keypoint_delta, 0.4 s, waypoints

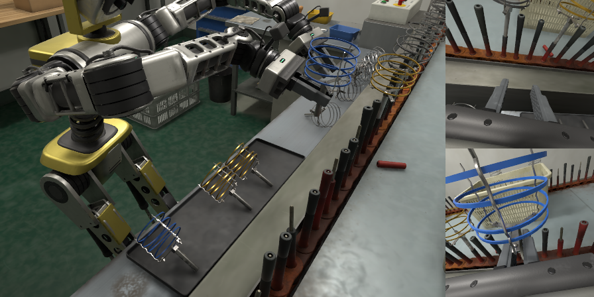R 205 310 609, 84 32 -44, -47 4 -88, 11. L 307 387 928, 59 63 -50, -67 3 -74, 40. Base. Camera 682, 1 58 81, 100 -2 0

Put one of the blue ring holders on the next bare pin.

R595512506487484466494484488 L500499500500501500501501500 B500500500
